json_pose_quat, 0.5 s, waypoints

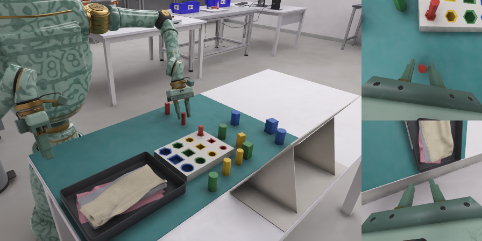R 496 -158 906, 34 0 -94, 94 0 34, 39. L 434 420 800, 44 -12 -89, -26 -97 0, 35. Base. Camera 1206 -291 1367, -65 58 -49, 66 75 1
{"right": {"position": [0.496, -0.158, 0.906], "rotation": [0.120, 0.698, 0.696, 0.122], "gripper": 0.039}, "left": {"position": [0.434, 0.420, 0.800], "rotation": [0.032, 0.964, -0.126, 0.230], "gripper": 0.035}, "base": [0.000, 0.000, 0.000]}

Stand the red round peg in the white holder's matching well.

{"left": {"position": [0.435, 0.420, 0.812], "gripper": 0.000}}
